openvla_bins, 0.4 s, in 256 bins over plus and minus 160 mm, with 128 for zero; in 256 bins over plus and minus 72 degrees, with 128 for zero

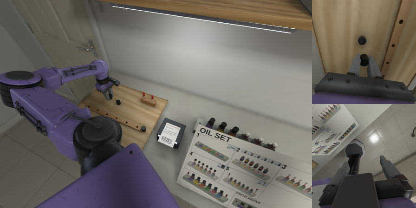R 376 301 134, 0 64 77, 60 61 -51, 94. L -290 -48 836, 0 64 77, -50 66 -56, 24. Base. Head 53 50. Camera 1538, 0 -64 -77

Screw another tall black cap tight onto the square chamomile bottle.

128 128 128 128 128 128 255 187 90 90 128 170 177 39 128 128 128 128 128
